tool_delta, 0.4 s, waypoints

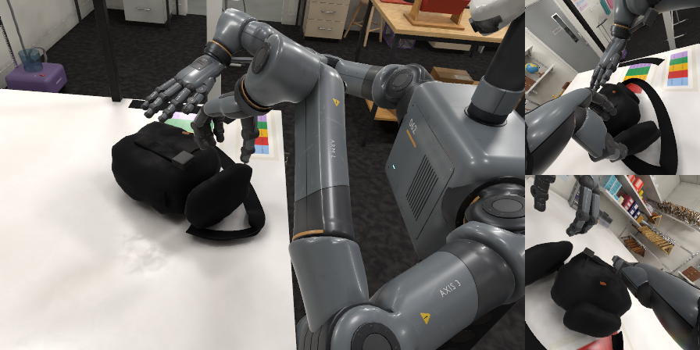R -118 456 720, -15 97 -18, -68 -23 -70, 27, tips 58 103 74, 33 140 101, 6 153 101, -22 144 97. L -24 406 556, -1 100 0, 76 0 -65, 56, tips 16 -10 124, 27 -83 125, 6 -83 125, -16 -83 121. Camera 598, 6 65 76, 100 -9 0

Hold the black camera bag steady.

R504506519497501490499t501501500i501503496m500500500r500499501 L533487517500500508499t500500500i500500500m500500500r500500500
